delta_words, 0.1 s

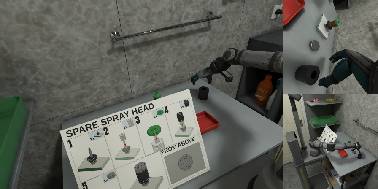R 272 468 770, 9 88 47, -99 1 17, 64, tips 12 1 104, 18 77 105, 3 78 105. Base. Camera 575, -6 55 83, 99 10 0

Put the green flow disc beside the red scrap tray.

R left 50 up 27 near 17 tipnear 7 ccw 4 open 1t500500500i500500500m500499500 B500500500
